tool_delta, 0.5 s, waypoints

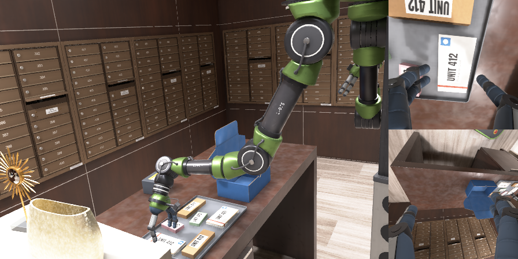R 718 311 1592, -56 83 10, -32 -11 -94, 126, tips 0 -75 146, 12 74 147, -12 74 147. L -180 659 1036, 0 100 0, -56 0 -83, 83, tips 0 51 145, 12 -49 147, -12 -49 147. Base. Camera 723, -3 26 96, 100 10 0

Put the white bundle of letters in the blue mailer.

R500500500i500500500m500500500 L498493534500500500500t500500500i500500500m500500500 B500500500
